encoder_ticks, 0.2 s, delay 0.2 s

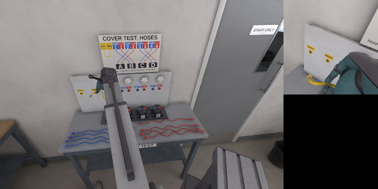R joints 46 108 110 18 -68 12, 580 -432 1210, 32 26 -91, 64 -77 1, 0, tips 17 41 121, 21 57 121, 6 36 86, -8 31 78, -18 32 70. Torso joints 699. Base. Head -64 35. Camera -9 90 1696, 35 -74 -58, -90 -43 0
2576,3282,110,2252,1269,2181,0,17,41,121,21,57,121,6,36,86,-8,31,78,-18,32,70,699,0,0,2048,1316,2449

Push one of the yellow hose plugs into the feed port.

2582,3284,110,2256,1267,2178,0,18,49,118,21,47,117,6,36,86,-8,31,78,-17,32,70,699,0,0,2048,1316,2449
